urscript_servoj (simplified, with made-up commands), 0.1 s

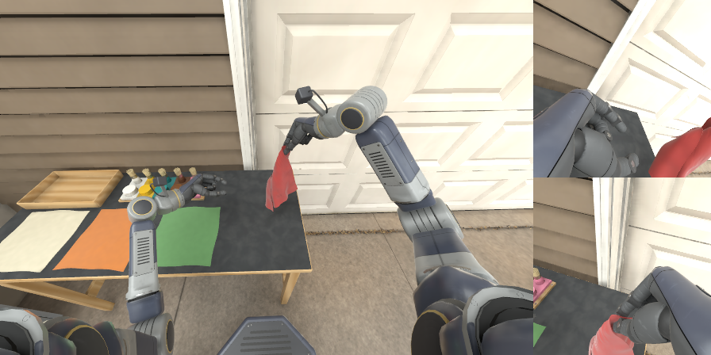R joints 33 70 -48 99 58 -87 57, 545 -77 351, 1 51 -86, 100 -1 0, 0, tips 10 41 125, 17 49 125, 6 45 63, -10 43 56, -22 42 51. L joints 36 17 -20 95 70 -71 16, 527 134 203, 7 -94 -34, -100 -7 0, 18, tips 15 -24 124, 15 -70 125, 6 -43 74, -10 -41 66, -21 -39 60. Torso joints 609. Base. Camera 114 -3 672, 70 -3 -72, -4 -100 0
right: servoj([0.5756, 1.2243, -0.8393, 1.7305, 1.0143, -1.5218, 1.0012])
right: rq_move(255)
right: set_thumb([0.010, 0.041, 0.125])
right: set_index([0.017, 0.049, 0.125])
right: set_middle([0.006, 0.045, 0.063])
right: set_ring([-0.010, 0.043, 0.056])
right: set_little([-0.022, 0.042, 0.051])
left: servoj([0.6339, 0.2914, -0.3512, 1.6571, 1.2231, -1.2339, 0.2850])
left: rq_move(208)
left: set_thumb([0.015, -0.024, 0.124])
left: set_index([0.015, -0.070, 0.125])
left: set_middle([0.006, -0.043, 0.074])
left: set_ring([-0.010, -0.041, 0.066])
left: set_little([-0.021, -0.039, 0.060])
set_torso([0.609])
set_base([0.000, 0.000, 0.0000])

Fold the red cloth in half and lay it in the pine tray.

right: servoj([0.5595, 1.2265, -0.8526, 1.7382, 0.9655, -1.5293, 1.0656])
right: set_thumb([0.016, 0.056, 0.120])
right: set_index([0.019, 0.037, 0.120])
right: set_little([-0.021, 0.041, 0.051])
left: servoj([0.6290, 0.2583, -0.3539, 1.6996, 1.1755, -1.1982, 0.3158])
left: rq_move(193)
left: set_thumb([0.015, -0.020, 0.124])
left: set_index([0.015, -0.075, 0.125])
left: set_middle([0.006, -0.043, 0.073])
